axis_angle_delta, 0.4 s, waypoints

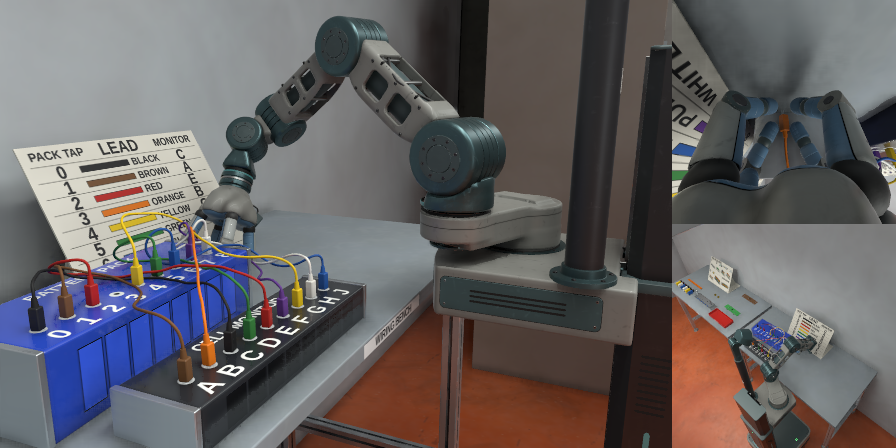R 538 246 37, -4 53 -85, -73 56 39, 31, tips 0 -24 157, 25 0 157, 0 25 157, -24 0 157. Base. Camera -119 1043 360, 45 -87 -23, -89 -46 -1

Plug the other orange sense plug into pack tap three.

position: -0.1 1.3 -0.3; rotation: -0.14 -0.78 -0.61 0.2; gripper: 3.1; thumb: 0.0 0.0 0.0; index: 0.0 0.0 0.0; middle: 0.0 0.0 0.0; ring: 0.0 0.0 0.0
base: 0.0 0.0 0.0
